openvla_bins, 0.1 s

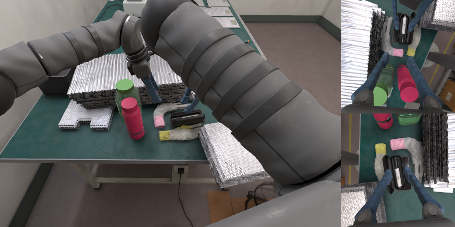R 67 -34 739, -36 67 65, -23 -74 63, 38. L -58 -79 668, 26 59 76, 16 75 -64, 56. Camera 643, 0 -65 -76

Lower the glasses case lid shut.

129 131 125 128 128 128 78 128 128 128 128 128 128 116
